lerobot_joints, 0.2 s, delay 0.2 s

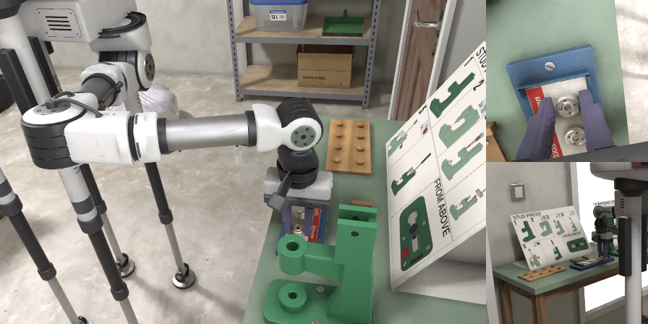R joints 80 99 -91 105 -82 86 -68, 679 -228 35, 1 0 -100, -100 -5 -1, 25. Torso joints 561. Camera 776 -756 596, -27 75 -60, 95 29 -8
{"j1.pos": 80.3, "j2.pos": 98.5, "j3.pos": -91.2, "j4.pos": 104.9, "j5.pos": -82.1, "j6.pos": 86.3, "j7.pos": -68.5, "grip.pos": 23, "t1.pos": 560.8}

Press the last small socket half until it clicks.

{"j1.pos": 80.3, "j2.pos": 99.1, "j3.pos": -90.4, "j4.pos": 104.8, "j5.pos": -81.3, "j6.pos": 86.9, "j7.pos": -68.6, "grip.pos": 33, "t1.pos": 560.8}
